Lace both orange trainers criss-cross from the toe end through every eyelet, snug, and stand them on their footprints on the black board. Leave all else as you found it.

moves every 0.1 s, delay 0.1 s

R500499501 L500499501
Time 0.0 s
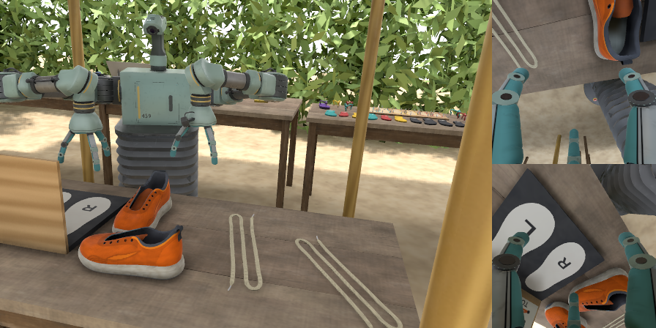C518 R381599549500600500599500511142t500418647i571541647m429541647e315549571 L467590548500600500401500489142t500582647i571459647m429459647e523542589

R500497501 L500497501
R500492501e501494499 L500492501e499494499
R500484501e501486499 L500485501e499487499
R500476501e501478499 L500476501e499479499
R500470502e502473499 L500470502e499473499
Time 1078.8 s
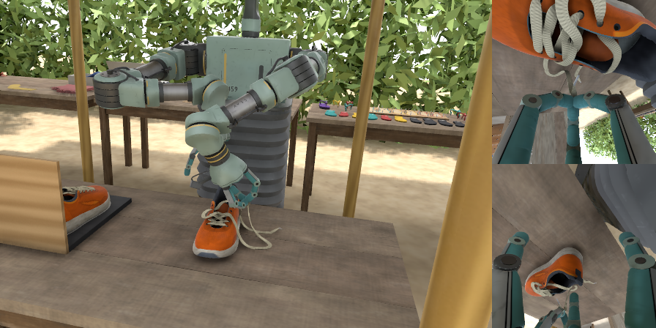C518 R479600538505600494599496513142t500418647i571541647m430541647e408542535 L503606495550583523444511582000t500506634i506496635m495495635e530525512

hold
hold
hold
hold
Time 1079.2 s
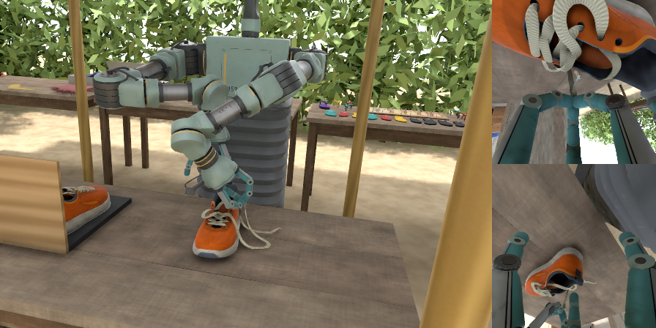C518 R479600538505600494599496513142t500418647i571541647m430541647e408542535 L501606496559578521445521581000t500506634i506496635m495495635e522529515

hold
hold
L502498502
hold
hold
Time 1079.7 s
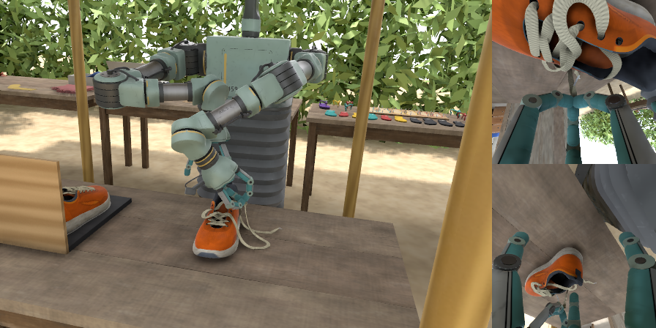C518 R479600538505600494599496513142t500418647i571541647m430541647e408542535 L501606496559578521445520581000t500506634i506496635m495495635e523529515

L502499501
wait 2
L501500501
L500500501
L499501500
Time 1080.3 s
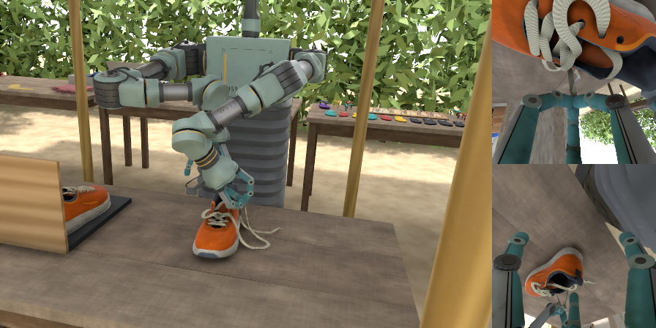C518 R479600538505600494599496513142t500418647i571541647m430541647e408542535 L502606496559578521445520581000t500506634i506496635m495495635e523529514

L499501500
L499501501e498512501
L499501502
L498501503
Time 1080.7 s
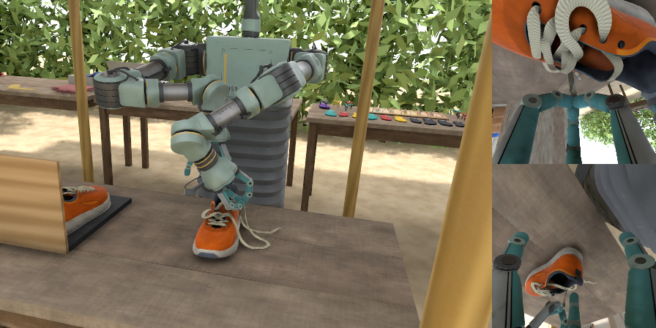C518 R479600538505600494599496513142t500418647i571541647m430541647e408542535 L501607496559578521445520581000t500506634i506496635m495495635e522530515

R501498501 L498501502
L497501503
L498501503
L499500502
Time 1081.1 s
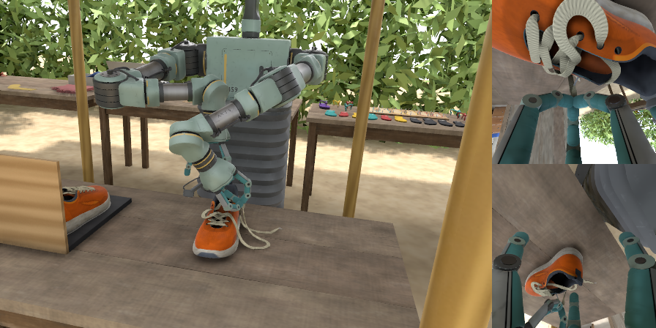C518 R479600538505600494599496513142t500418647i571541647m430541647e408542535 L500608496559578521445520581000t500506634i506496635m495495635e522532515

hold
hold
hold
R498506490
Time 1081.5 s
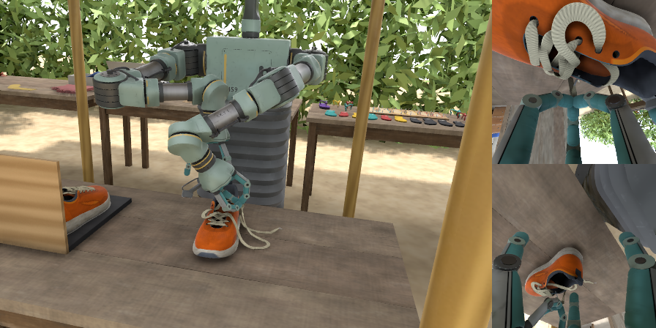C518 R479600538505600494599496513142t500418647i571541647m430541647e408542535 L499608496559578521445520581000t500506634i506496635m495495635e521533515

R494512479 L501499502
R491518469
R490520468 L500499502
R493523475 L500499502500500501500
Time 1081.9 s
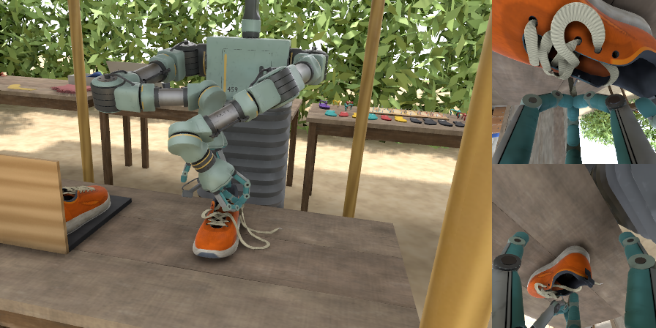C518 R477605531505600494599496513142t500418647i571541647m430541647e405545537 L499608496559578521445520581000t500506634i506496635m495495635e521533515

R496525484 L501500502500500503500
R500523493 L501500501500499503500
R501519497e501521508 L502500501500499503500
R501516499m499500500
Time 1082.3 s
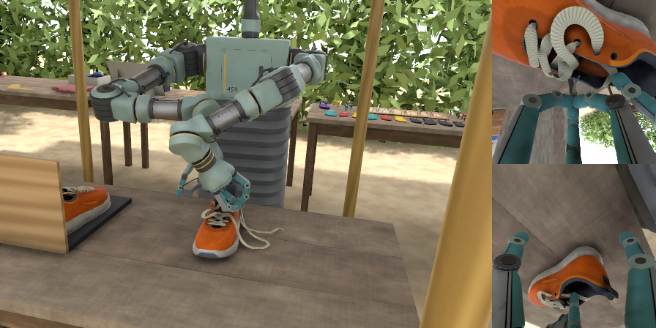C518 R475613526505600494599496514142t500418647i571541647m431541647e404552540 L499609497557579521444519581000t500506634i506496635m495495635e522533515

R501514499m497500499 L501500502501500502500
R500515499m496500499 L500500502501500502500
R501514500500501500500 L500500502501500503500
R501511500m495499499 L500501502501499505500
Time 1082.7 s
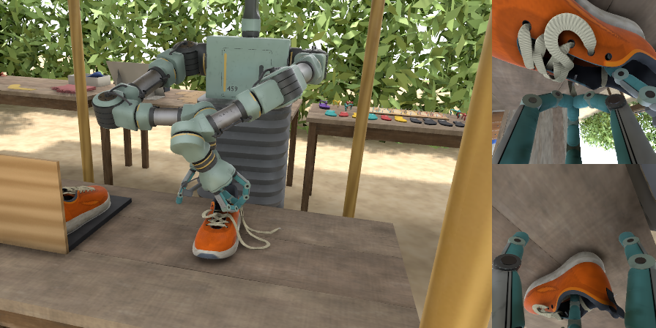C518 R475618525505600494599496514142t500418647i571541647m431542647e404557542 L499609497555580522443517581000t500506634i506496635m495495635e523533515

R501508501m495499498 L500502502501499508500
R501504500 L500502502502498510500
R501502500m496499498 L501502502502499511500
L500503502502499511500
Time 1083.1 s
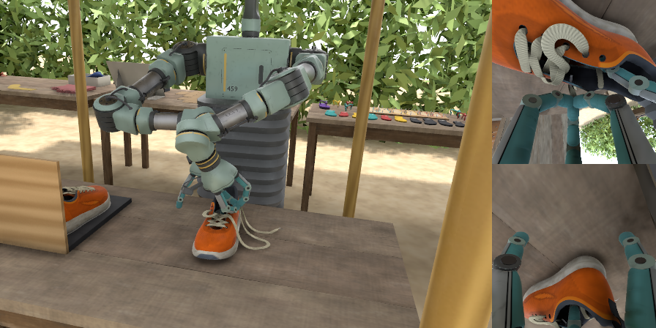C518 R475621525505600494599496513142t500418647i571541647m430541647e404560543 L498610497548584524441510580000t500506634i506496635m495495635e527533513

Rm495499499 L500503501502499509500
L500502501501499506500
hold
hold
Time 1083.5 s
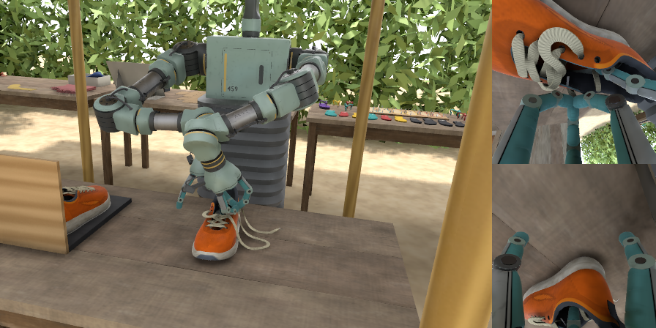C518 R475622525505600493599496513142t500418647i571541647m428541646e404560544 L498612497539588526440503580000t500506634i506496635m495495635e533533511

hold
Rm498500499
L501499501
L500501502
L499502502
Rm499499499 L498503502
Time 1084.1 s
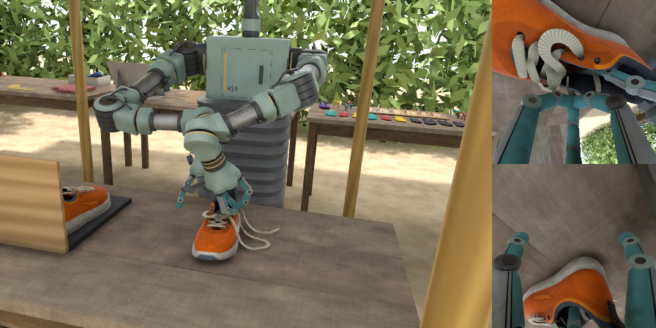C518 R475621525505600493599496513142t500418647i571541647m428541646e404560544 L497612497539588526439503580000t500506634i506496635m495495635e534533511

L497503502t500491493m511508490
L497504502m512508490
L497505502
hold
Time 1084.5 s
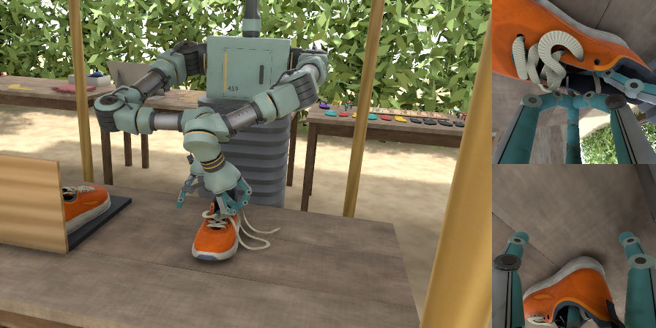C518 R476621525505600493599496513142t500418647i571541647m428540646e404560543 L497612497539588526440503580000t500506634i506496635m495495635e533534512

R500497501m500501501
R500492501 Lm512509489
R500487500m501501501
R500484500
R500484500m501501500
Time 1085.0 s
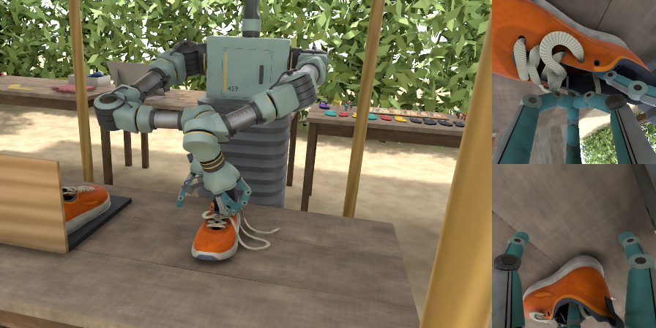C518 R475620525505600493599496513142t500418647i571541647m428541647e404559543 L497612497538588526440502580000t500506634i506495635m495495635e532534512

R500484502
R501484502
R501483504
R501481504m500499500
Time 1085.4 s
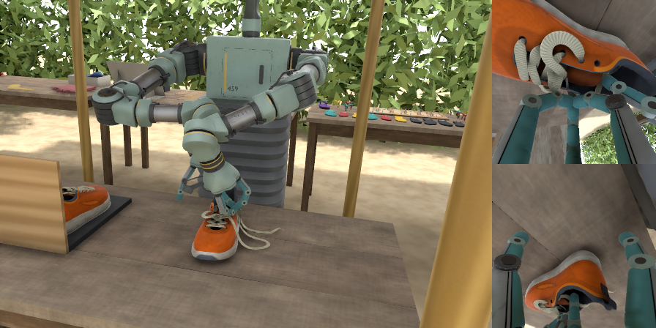C518 R475614525505600494599496513142t500418647i571541647m429542647e404554541 L496612497538588527440502580000t500506634i506495635m495495635e532534512

R501478506
R502476511500499500500
R504477519500498500500e502485494
R506479527500497500500e506485493
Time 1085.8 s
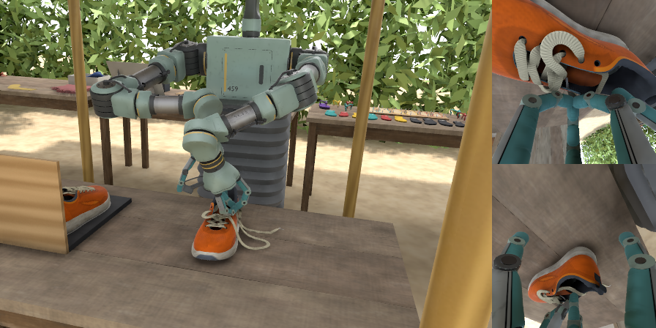C518 R476608527505600493599496513142t500418647i571541647m429541647e403548539 L496612497538588527440502580000t500506634i506495635m495495635e532534512

R507480531500496500500e507488493
R506484526500496501500e507486492
R503490516e504494496
Re502496498
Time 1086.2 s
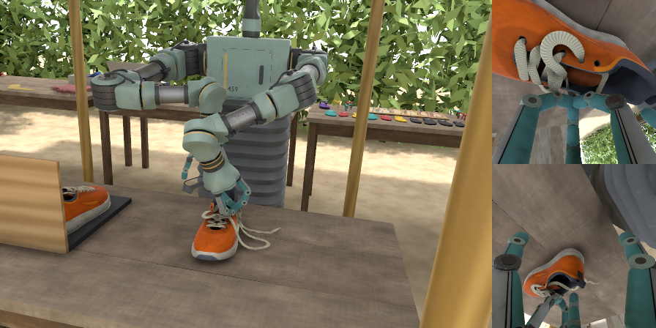C518 R478601536505600493598496517142t500418647i571541647m429541647e405543537 L496612497538588527440502580000t500506634i506495635m495495635e532534512

hold
hold
hold
hold
hold
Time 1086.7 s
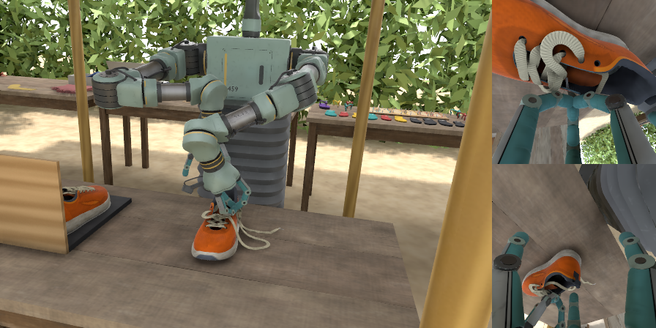C518 R478600538505600494598496518142t500418647i571541647m429541647e406542536 L496612497538588526440502580000t500506634i506495635m495495635e532534512

R502499500
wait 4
L500502503
L500499502
L501499499
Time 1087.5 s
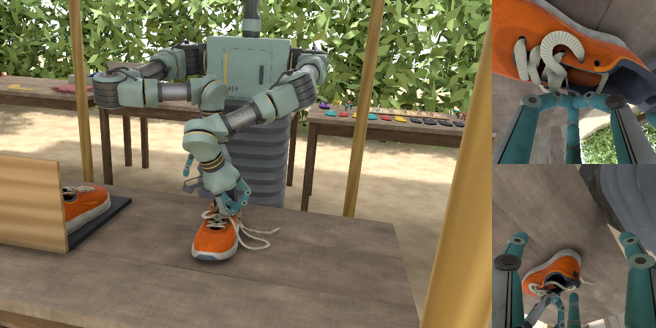C518 R479600537505600494598496518142t500418647i571541647m429541647e407542536 L496612497538588527440502580000t500506634i506495635m495495635e532534512

L502499497
L502499496
L502499496t500493494i490506492m509507492
L500501498t500495496i493505494m507506494
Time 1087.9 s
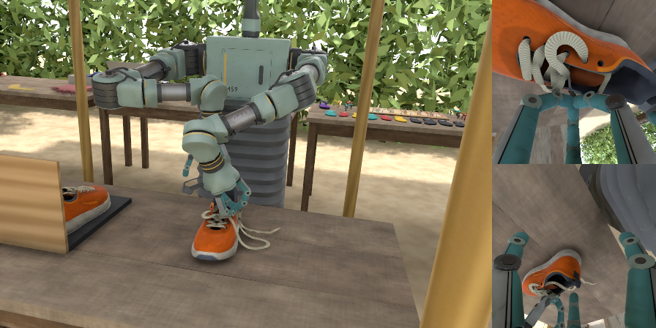C518 R478600537505600494598496518142t500418647i571541647m429541647e407542536 L497612496539588527439503580000t500506634i506496635m495495635e532534512

L498504499
L497504501t500494496
Li492505494
Lt500493495i491506493m509506493
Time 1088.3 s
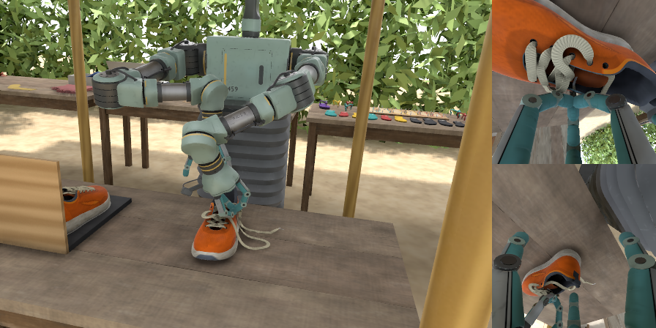C518 R479600537505600494598496518142t500418647i571541647m429541647e407542536 L496613495539588526440503580000t500506634i507496635m494496635e530535512

Lt500492494i490506492m510507491
Li489507491m511508491
Lt500491493i488507490m512508490
L501501502t500493494i490506491m510507491
L501499502t500499496i496503494m503503494
L502498502t500507499i504498497m495499497
Lt500509500i506497499m493497499
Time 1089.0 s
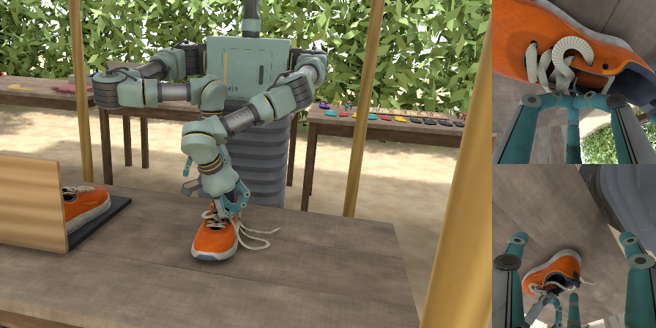C518 R479600537505600494598496518142t500418647i571541647m429541647e407542536 L496613495539588527440502580000t500507633i507496633m494496634e530535512

L502497501t500509500i507496500m492496500
Lt500507500i504498500m496498500
L502496501i502499500
L502493500t500503501
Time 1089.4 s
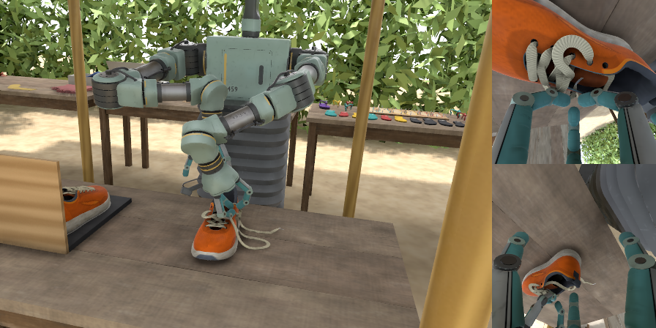C518 R478600537505600494598496518142t500418647i571541647m429541647e407542536 L496612495539588526439503580014t500516632i513493632m487493632e531535512

L502490498
L502489497t500499500
L503486497t500497500
L506482498
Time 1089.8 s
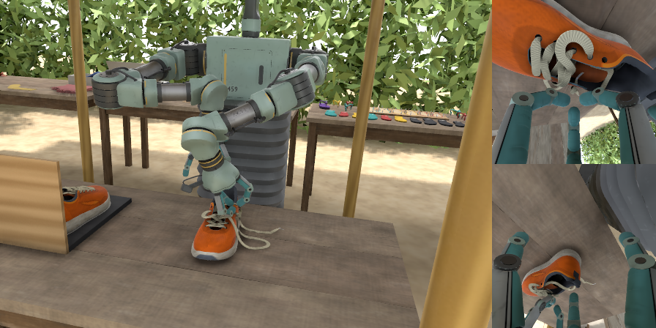C518 R478600537505600494598496518142t500418647i571541647m429541647e407542536 L496610494539588526439503580015t500517632i513493632m487493632e531533512

L508477498
L509474497
L507478498
L505486499
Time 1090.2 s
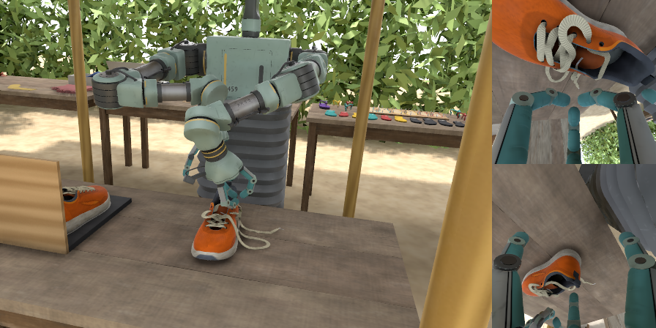C518 R479600537505600494598496518142t500418647i571541647m429541647e407542536 L498603493539588526440503580014t500515633i513493632m487493632e533528511

hold
hold
hold
Lt500504500i503498500m496498500
Lt500513500i511494500m489494500
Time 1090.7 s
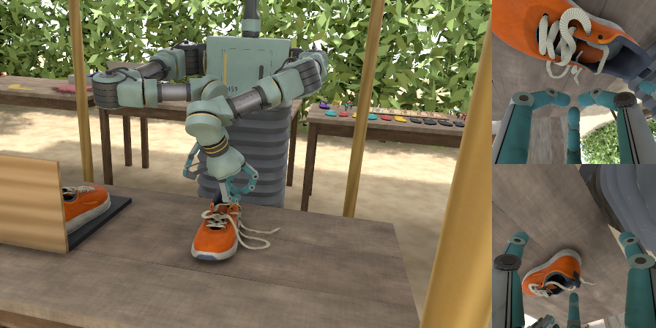C518 R479600537505600494598496518142t500418647i571541647m429541647e407542536 L499601492539588526439503580014t500515633i513492632m487493632e534526511

Lt500518503i517490505m482490505
Lt500518509i518489512m482489512
Lt500525513i522487513m478487513
Lt500527510i523487508m477487508
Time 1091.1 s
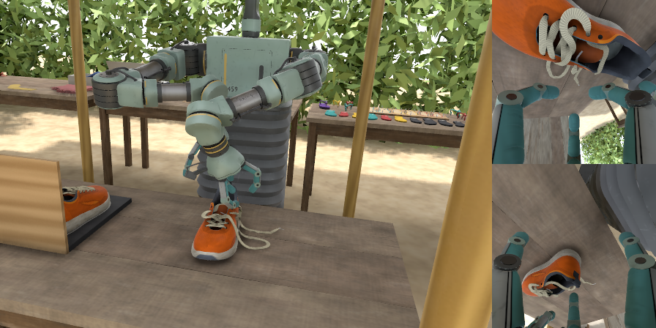C518 R479600537505600494598496518142t500418647i571541647m429541647e407542536 L499601492539588526439503580057t500536639i532482641m468482641e534526511

Lt500529504i525486503m475486503
Lt500526501i524486501m476486501
Lt500522500i521488500m479488500
hold
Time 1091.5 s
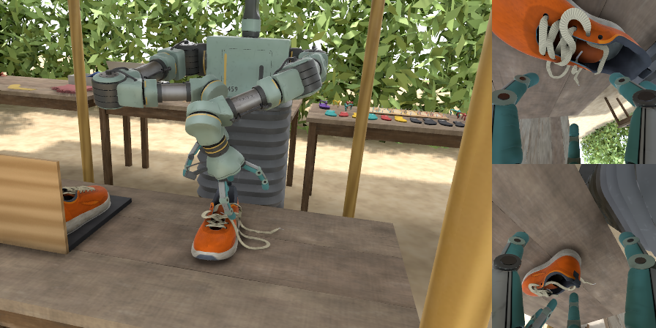C518 R479600537505600494598496518142t500418647i571541647m429541647e407542536 L499601492539588526439503580128t500572647i562464647m438464647e534526511

R498499499500500499500 L503498502501502501500t500507499
R482499488500501498500 L512497507503513505500t500503499e520505496
R465499476501502496500 L522496513506526509500
R453499463501503495500 L528495520508537512500t500499500
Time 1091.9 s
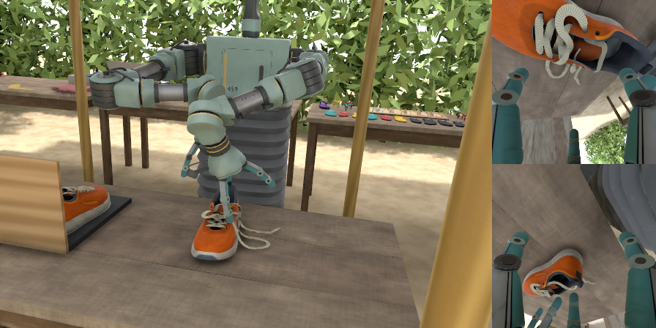C518 R476601535506600494598495518142t500418647i571541647m429541647e405543537 L501600493538589525445500584142t500583646i571459647m429459647e536526510

R452499457501503494500 L526494525508541512500t500499500
R458499449501503494500 L518494530508542511500
R467500444501503494500e483510518 L508496534508542510500e527512500
R481500439501503494500e501510503 L496497534508542509500e512516501
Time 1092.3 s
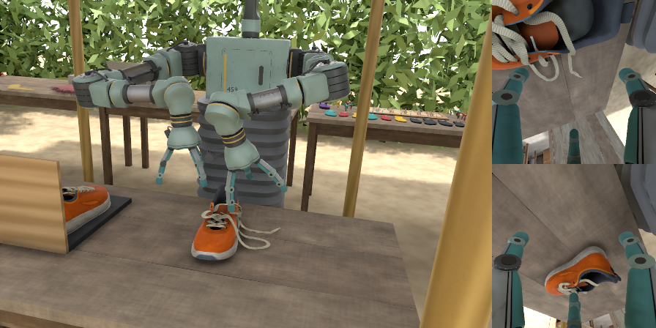C518 R460601520513599495598488514142t500418647i571541647m429541647e389545549 L509599501536592516491486599142t500582646i571459647m429459647e553527508

R495500437501503494500e516510490 L487498532508542508500e500518501
R510500437500503495500 L479499529507542507500e488517501
R523500439500504495500 L475500526507543506500e482519502
R534499443500504495500 L472500524507543505500e477520503
